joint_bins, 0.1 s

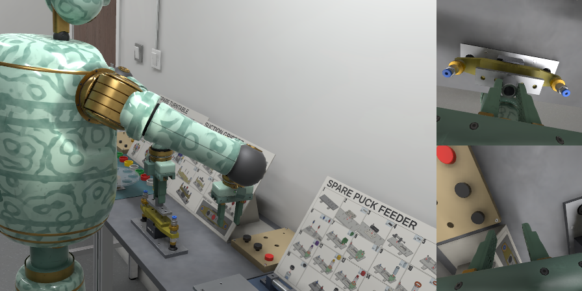R joints 64 42 -83 95 94 -89 7, 454 -200 88, 2 7 -100, -96 28 0, 42. L joints 84 5 -108 103 101 -89 -65, 325 -34 131, 1 0 -100, -22 -97 0, 23. Torso joints 408. Base. Camera -519 -1181 741, 65 70 -30, 75 -66 7

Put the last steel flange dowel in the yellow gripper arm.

128 122 129 110 129 128 111 97 128 128 128 128 128 128 128 31 128 128 128 128
